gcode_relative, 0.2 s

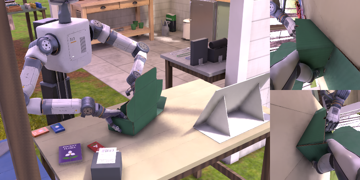R 533 -187 25, 57 3 -82, 7 99 9, 5, tips 14 37 123, 21 55 123, 4 57 124, -12 61 121, -27 61 109. L 561 36 39, 81 0 -59, 0 100 0, 0, tips 16 -36 124, 22 -50 125, 5 -50 124, -12 -48 120, -27 -50 109. Base. Camera 1417 -1355 880, -51 76 -40, 84 54 -5

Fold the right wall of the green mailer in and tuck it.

T1 G91 G1 X-0.4 Y-0.1 Z-9.6 A0.0 B0.0 C0.0 S0.0
T1 M100 (thumb) -0.1 2.4 -2.0
T1 M100 (index) -0.2 -1.3 -0.7
T1 M100 (middle) -0.1 -1.1 -1.0
T1 M100 (ring) 0.0 -1.2 0.0
